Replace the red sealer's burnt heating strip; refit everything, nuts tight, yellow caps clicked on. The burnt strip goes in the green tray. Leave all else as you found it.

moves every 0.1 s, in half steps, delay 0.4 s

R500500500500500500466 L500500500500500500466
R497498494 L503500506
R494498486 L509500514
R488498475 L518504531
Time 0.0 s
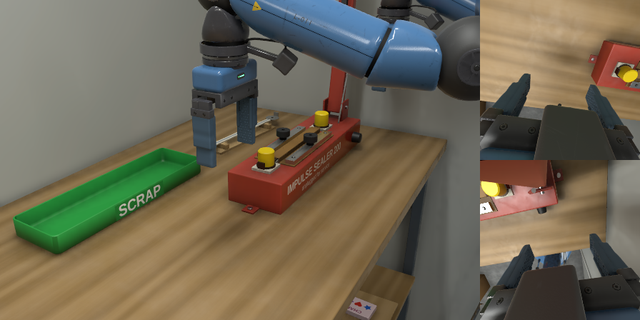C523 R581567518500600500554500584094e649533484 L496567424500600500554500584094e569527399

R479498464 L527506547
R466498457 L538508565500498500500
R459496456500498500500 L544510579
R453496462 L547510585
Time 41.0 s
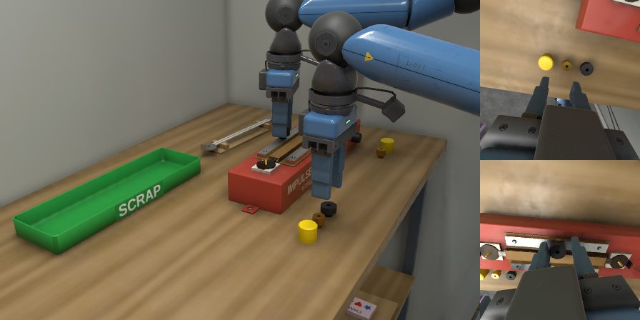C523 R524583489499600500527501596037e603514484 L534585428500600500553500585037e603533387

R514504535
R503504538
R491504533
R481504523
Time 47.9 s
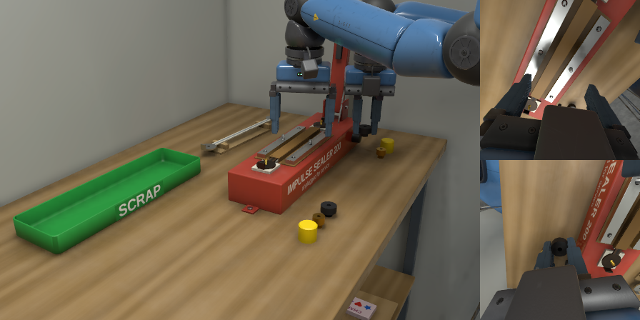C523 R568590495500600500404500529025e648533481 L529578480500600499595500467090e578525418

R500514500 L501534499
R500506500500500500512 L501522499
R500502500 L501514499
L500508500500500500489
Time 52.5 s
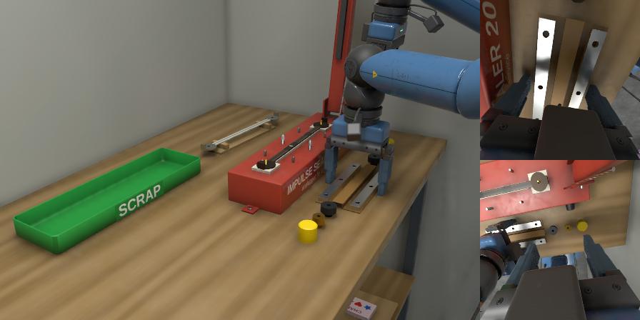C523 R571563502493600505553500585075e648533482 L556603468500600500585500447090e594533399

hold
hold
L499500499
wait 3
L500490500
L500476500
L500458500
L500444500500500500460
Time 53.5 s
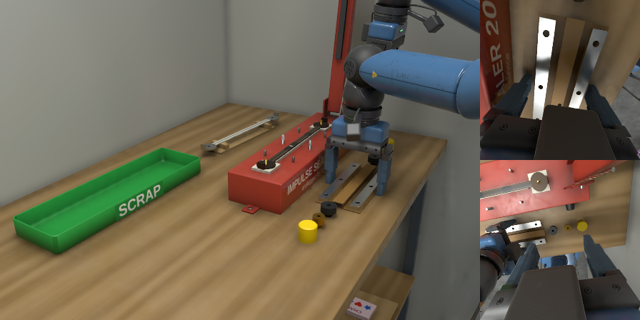C523 R571563502493600505553500585075e648533482 L556603468500600500585500447090e594533399

L496430504500500500460
L489422512500500500460
L480430522
L471442528500500500460
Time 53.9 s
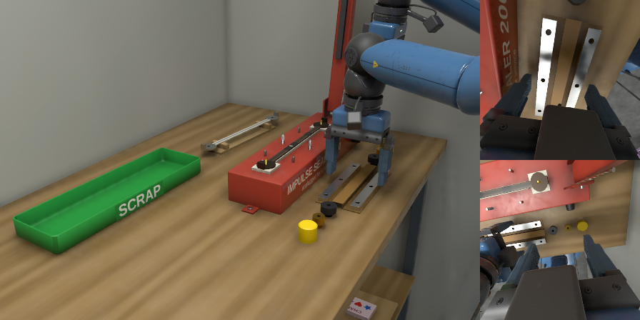C523 R571563502493600505553500585075e648533482 L556593468500600500585500447090e595533398

L463458537500500500460
L456474544
L455486545
L453496544
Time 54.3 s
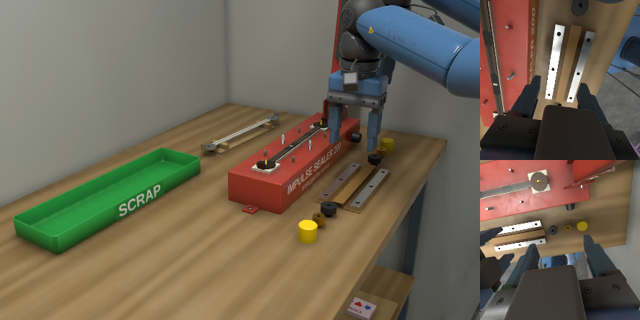C523 R571563502493600505553500585075e648533482 L551580472500600501585501447048e592532403

L455500543
L459500541
L467508535
L474518525
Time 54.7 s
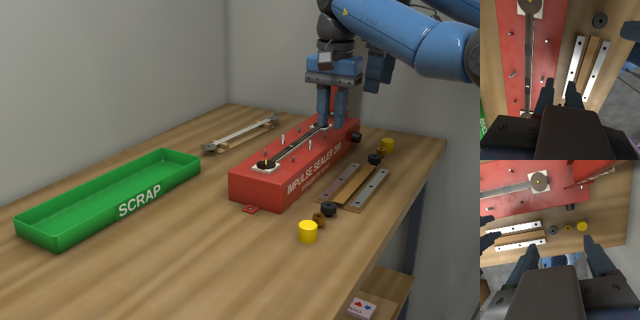C523 R571563502493600505553500585075e648533482 L541576482500600500585500447022e584528415

L482530516
L492536509
L497532503
L500522500
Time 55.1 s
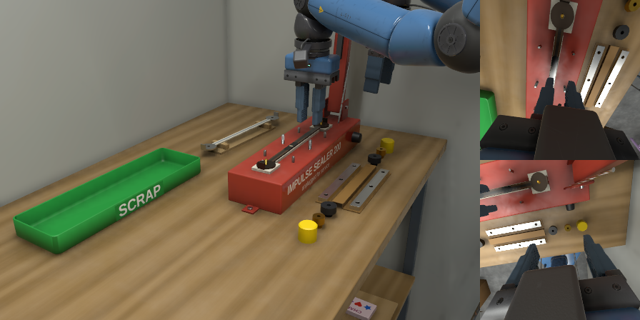C523 R571563502493600505553500585075e648533482 L533579490500600500585500447022e578524423

L500512500
L500506500
hold
hold
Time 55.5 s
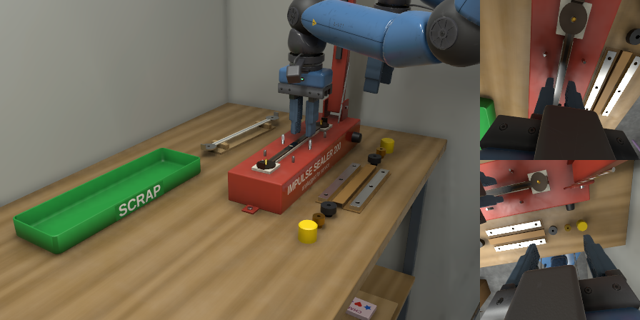C523 R571563502493600505553500585075e648533482 L533585491500600500585500447022e577523424

hold
L501504499499500499500
L500506500499500499478
hold
hold
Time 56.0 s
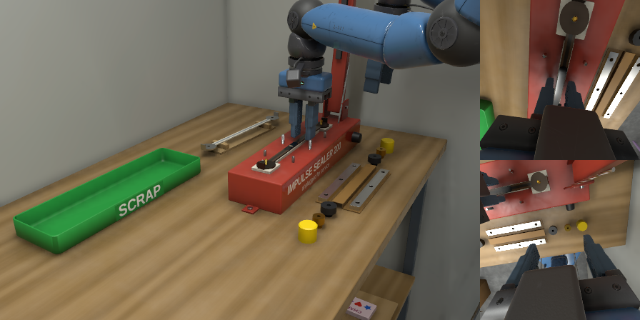C523 R571563502493600505553500585075e648533482 L533586491500600500585500447022e577523424

hold
hold
hold
hold
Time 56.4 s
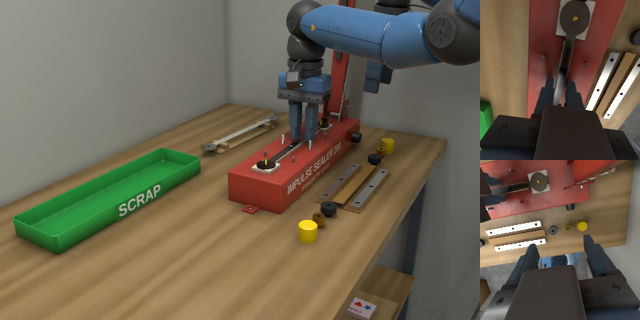C523 R571563502493600505553500585075e648533482 L532587491500600500585500447011e576522425

hold
L501488499
L499472499
L487454496500500503500
L473438491503500506500
L450422483504502507500
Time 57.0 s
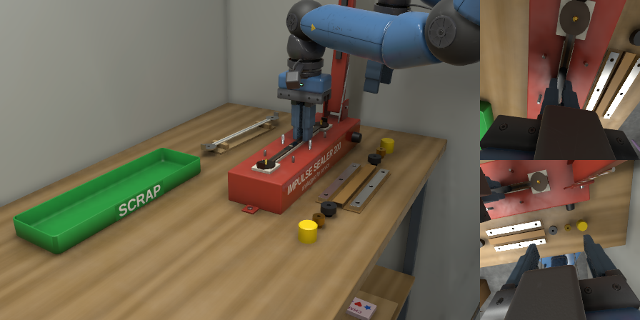C523 R571563502493600505553500585075e648533482 L532587491500600500585500447011e576523424

L430414476505502510500
L407420468506502511500
L391434464506502511500
L385452461506500511500
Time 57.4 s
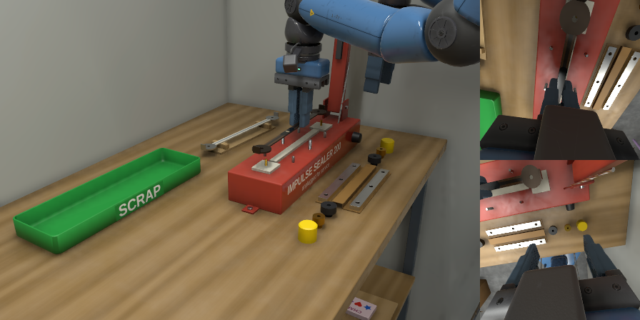C523 R571563502493600505553500585075e648533482 L526573489497600502584504447011e575523423

L385468461508500512500
L385486461508502512500
L388498461508502512500
L391504461508502512500
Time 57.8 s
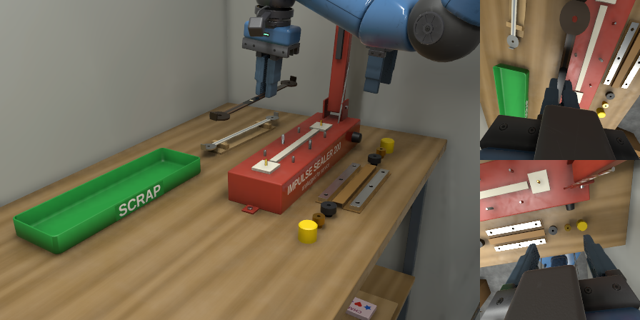C523 R571563502493600505553500585075e648533482 L507559483490599507583512446011e565519423

L396506465508502512500
L411508472506502511500
L433506478506502511500
L458504486506500511500
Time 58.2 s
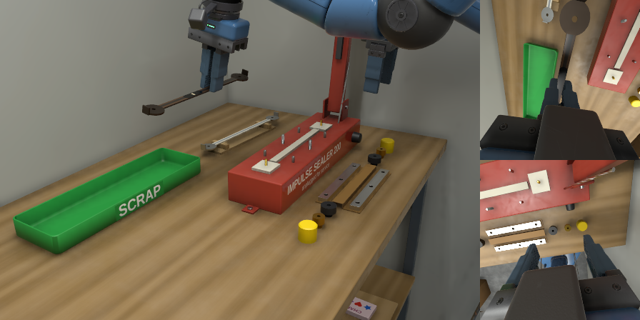C523 R571563502493600505553500585075e648533482 L478556473481597513581524446011e554514420

L479502494504500507500
L491500497
hold
hold
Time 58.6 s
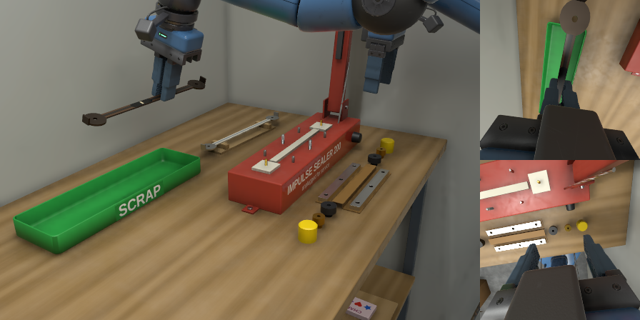C523 R571563502493600505553500585075e648533482 L463558468474595518578531446011e548511418

hold
hold
R500500500 L500500500
R500508500e500508500 L500508500e500510500
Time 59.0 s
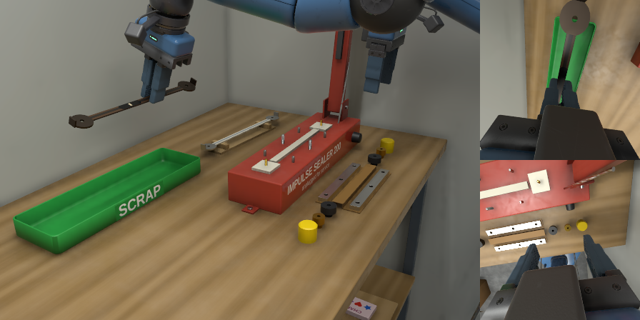C523 R571563502493600505553500585075e648533482 L461558467472594519578533447011e547510418

R500522500e500524500 L500522500e501526499
R500538500e501538499 L500538500e503540500
R500548500e503542500 L500548500e503544500
R500552500e504542498 L500552500e503544500
R500546500e503542500 L500548500e503542500
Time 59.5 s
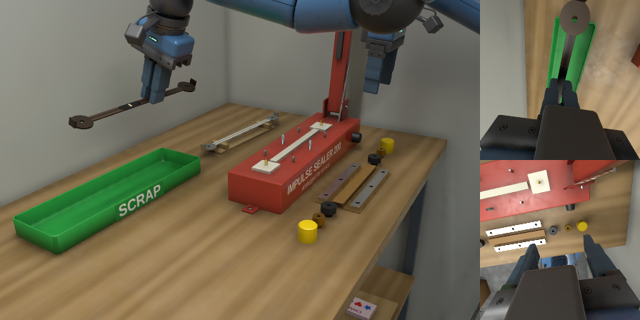C523 R571566502493600505553500585075e648535482 L461560467472594519578534447011e547513418

R501540499e500542500 L500540500e501542499
R501538499e500542500 L500536500e500542500
R500538500e500542500 L500536500e501542499
R500532500e497540500 L500530500e501542499
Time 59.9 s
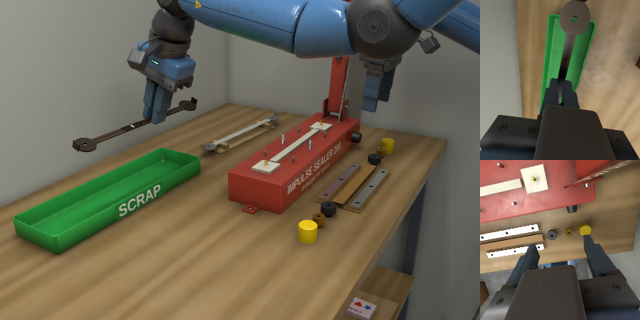C523 R571577502493600505553500585075e649545482 L461572468472594519578533447011e547522418

R500516500e496528502 L500518500e500530500
hold
hold
L503498500
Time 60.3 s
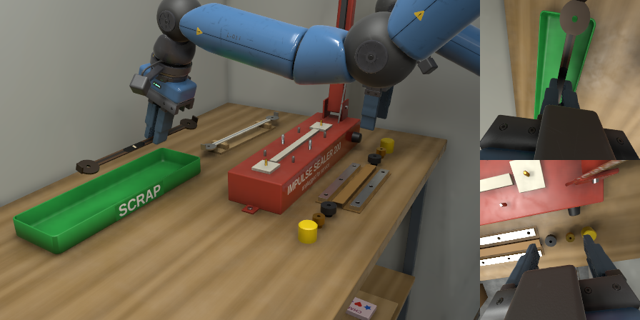C523 R571585502493600505553500585075e648554482 L461579468472594519578534447011e547532418

hold
hold
L494500497
L488500495
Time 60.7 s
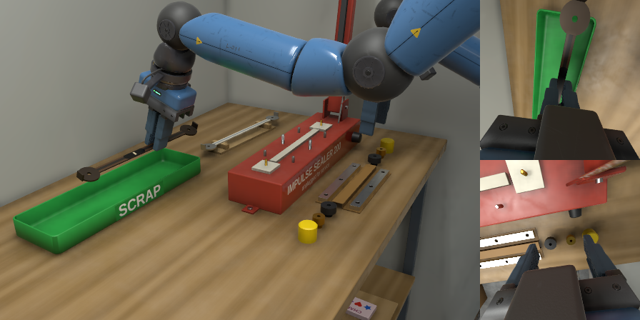C523 R571586502493600505553500585075e648555482 L461580468472594519578533447011e547533418

L477506489501498501500
L463518481
L455534480
L458552483499498501500
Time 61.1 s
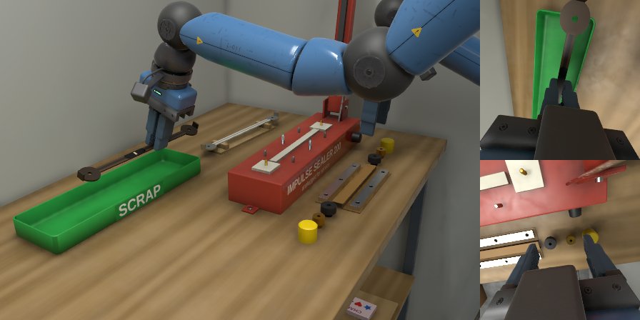C523 R571586502493600505553500585075e648555482 L460580467472594519578533447011e546532418

L470562485
L481558491
L493546496
L499532499
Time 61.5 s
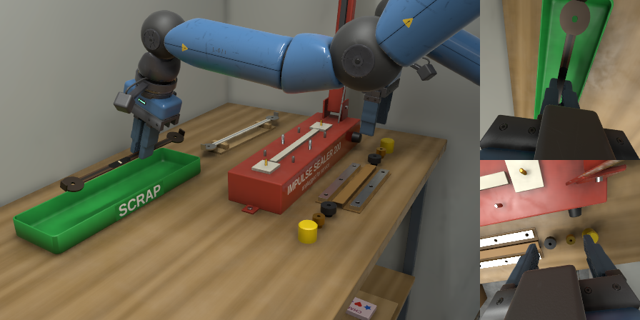C523 R571586502493600505553500585075e648555482 L452586464472594519578534448011e540526418

L500520500
L500510500500500500511
L500506500
hold
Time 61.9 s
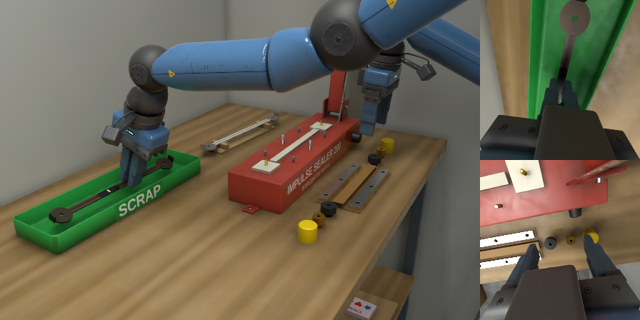C523 R571586502493600505553500585075e648555482 L449598462471594518578534448011e535521419

hold
hold
hold
hold
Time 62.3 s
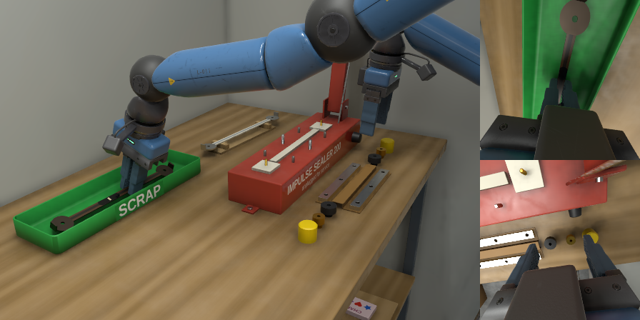C523 R571586502493600505553500585075e648555482 L449600462471594518578534448011e534520419

hold
L501492499
L501482499
L500472500
L500464503501496499500
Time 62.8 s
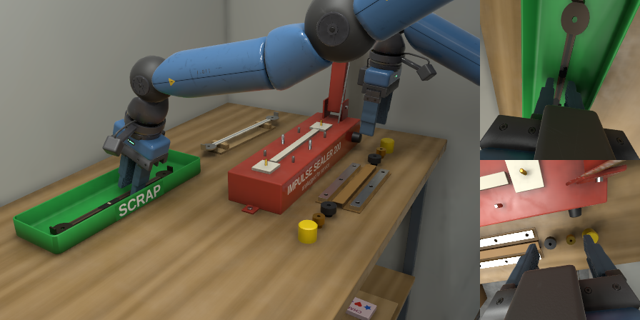C523 R571586502493600505553500585075e648555482 L449600462471594518578534448022e534520419

L507456510507486498500
L515448522511474497494
L525444540517458494500
L534444557524446492500
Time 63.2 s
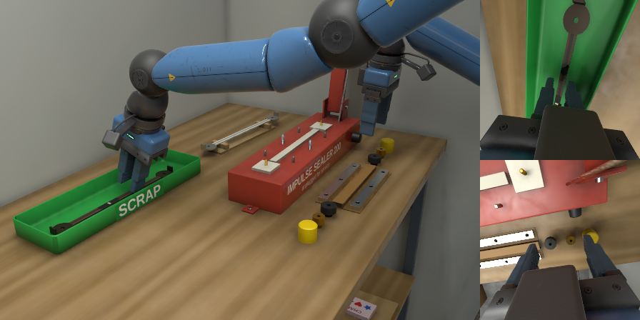C523 R571586502493600505553500585075e648555482 L449596462471594518579534448022e536523418

R501500501 L548454572527442492500
L555462584525442491500
L558474590527442489500
L558482590529442489500
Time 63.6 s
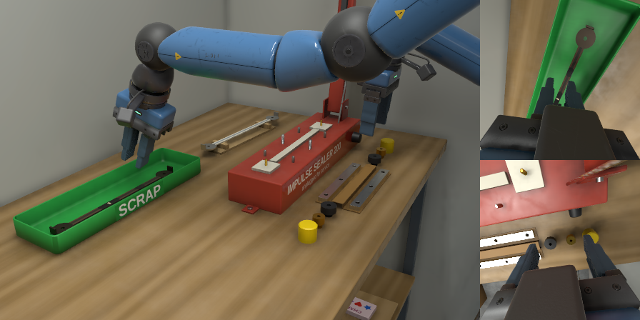C523 R571586502493600505553500585075e648555482 L454583471469593522591535480016e543528420

L555496587529442489500
L552506582529442486500
L543512568529444486500
L533514553529446486500
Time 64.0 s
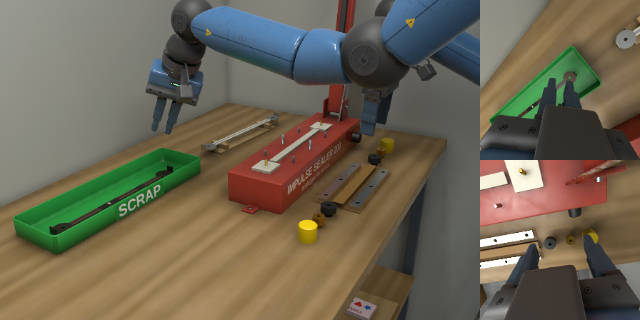C523 R571586502493600505553500585075e648555482 L465577487466590525593529522016e551531426

L521512533524456489500
L512508517517470494500
L506504508510486495500
hold
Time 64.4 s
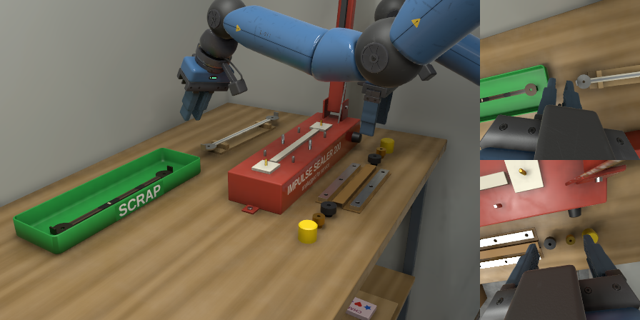C523 R571586502493600505553500585075e648555482 L477579505462588530573508568016e556532432

hold
hold
L500508500
L500520500
